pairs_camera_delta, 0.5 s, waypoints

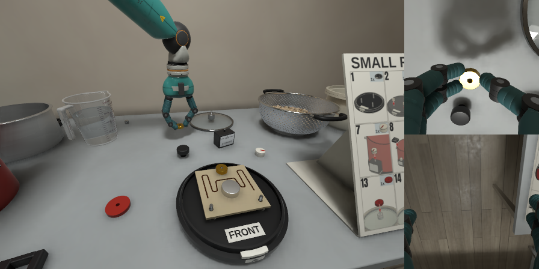R 499 -4 -49, 0 88 48, -16 -48 87, 126, tips 0 -75 146, 12 74 147, -12 74 147. L -71 -37 509, -3 88 48, 94 -14 31, 17, tips 0 18 145, 12 -16 146, -12 -18 146. Base. Head 36 29. Camera 273, 0 -88 -48

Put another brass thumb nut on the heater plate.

R: position x=+0 y=+0 z=+0 | L: position x=+15 y=+1 z=-44 rotation rx=+0.3 ry=-48.8 rz=-27.8 grip=-15 thumb thumb_x=+0 thumb_y=-9 thumb_z=-3 index index_x=+0 index_y=+6 index_z=-2 middle middle_x=+0 middle_y=+8 middle_z=-3 | base forward=+0 left=+0 turn_left=+0.0 | head pan=-0.1 tilt=+0.0
